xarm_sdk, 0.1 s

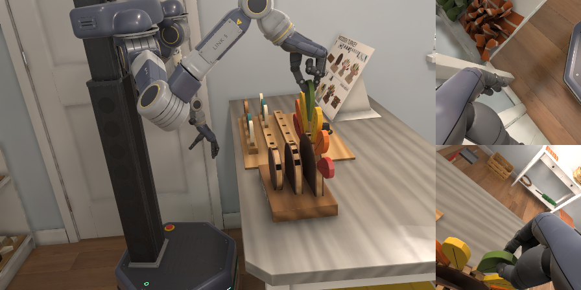R 542 -358 1053, 5 0 -100, 99 16 4, 1, tips 15 34 124, 17 55 126, 6 45 63, -10 42 56, -22 42 51. L 92 359 563, -42 0 -91, -91 0 42, 96, tips 15 12 123, 21 -106 124, 4 -106 125, -13 -107 122, -28 -104 102. Base. Camera 470 -1275 1310, -17 90 -40, 99 13 -11
right.set_servo_cartesian([542.5, -357.9, 1053.2, 177.4, 0.5, 99.3])
right.set_gripper_position(12)
right.move_thumb(15.4, 33.7, 124.3)
right.move_index(16.6, 55.2, 125.5)
right.move_middle(6.3, 44.7, 62.6)
right.move_ring(-9.9, 42.4, 55.9)
right.move_little(-22.0, 42.1, 50.6)
left.set_servo_cartesian([92.1, 359.3, 562.6, 155.1, 0.1, -90.0])
left.set_gripper_position(850)
left.move_thumb(15.1, 12.1, 123.1)
left.move_index(21.1, -105.7, 124.2)
left.move_middle(4.0, -106.2, 125.3)
left.move_ring(-12.5, -106.9, 121.5)
left.move_little(-28.1, -104.4, 102.2)
base.move(0.0, 0.0, 0.0)

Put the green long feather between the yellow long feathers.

right.set_servo_cartesian([542.1, -357.3, 1051.2, 178.4, 2.0, 97.3])
right.set_gripper_position(0)
right.move_thumb(19.4, 47.7, 119.3)
right.move_index(18.9, 40.3, 119.7)
right.move_middle(6.3, 44.8, 62.5)
right.move_ring(-9.9, 43.4, 55.9)
right.move_little(-21.4, 41.7, 50.9)
base.move(0.0, 0.1, 0.0)
